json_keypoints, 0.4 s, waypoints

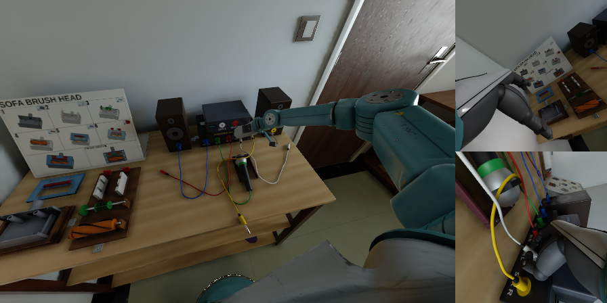R 643 -304 36, 52 -17 -84, 32 95 0, 0, tips 19 36 106, 19 56 107, 6 45 63. L 418 379 418, 0 0 -100, -100 0 0, 96, tips 15 12 123, 21 -106 124, 4 -106 125. Base. Head -23 47. Camera 162 -31 531, 63 -27 -73, -39 -92 0
{"right": {"points": [580.6, -283.2, 135.8, 639.9, -313.6, 35.5, 646.3, -294.7, 35.5], "thumb": [19.0, 35.9, 105.7], "index": [18.7, 56.2, 107.4], "middle": [6.4, 45.2, 62.7]}, "left": {"points": [417.5, 379.2, 538.3, 359.8, 379.2, 418.1, 475.8, 379.1, 418.5], "thumb": [15.2, 12.0, 123.1], "index": [21.2, -105.6, 124.2], "middle": [4.1, -106.2, 125.3]}, "base": [0.0, 0.0, 0.000], "head": [-0.405, 0.821]}

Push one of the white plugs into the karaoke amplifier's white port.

{"right": {"points": [560.0, -290.6, 150.8, 618.5, -320.1, 49.8, 624.9, -300.5, 49.8], "thumb": [18.8, 47.4, 100.1], "index": [21.2, 43.8, 100.1], "middle": [6.4, 45.8, 62.0]}, "left": {"points": [417.9, 379.4, 538.1, 360.2, 379.5, 417.9, 476.2, 379.4, 418.2]}, "base": [0.2, 0.0, 0.000], "head": [-0.402, 0.820]}
